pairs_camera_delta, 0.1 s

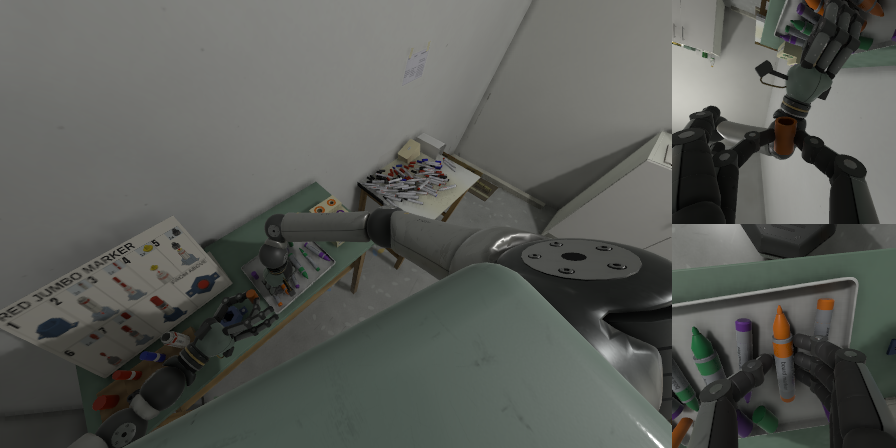R -196 210 810, -11 55 83, -76 49 -42, 23, tips 0 -22 145, 23 19 146, 0 19 146, -23 19 146. L -227 201 598, 57 -61 55, -82 -36 45, 17, tips 0 19 144, 23 -78 145, 0 -15 146, -23 -78 145. Base. Camera 808, 0 -57 -82

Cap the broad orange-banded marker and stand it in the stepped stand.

R: position x=+0 y=+1 z=+1 rotation rx=-0.2 ry=-0.2 rz=+0.1 grip=-18 thumb thumb_x=+0 thumb_y=+6 thumb_z=-1 index index_x=+0 index_y=-2 index_z=+0 middle middle_x=+0 middle_y=-2 middle_z=+0 ring ring_x=+0 ring_y=-2 ring_z=+0 | L: position x=+0 y=+0 z=+0 grip=-15 thumb thumb_x=+0 thumb_y=-27 thumb_z=-13 index index_x=+0 index_y=+0 index_z=+0 middle middle_x=+0 middle_y=+38 middle_z=-24 ring ring_x=+0 ring_y=+0 ring_z=+0 | base forward=+0 left=+0 turn_left=+0.0
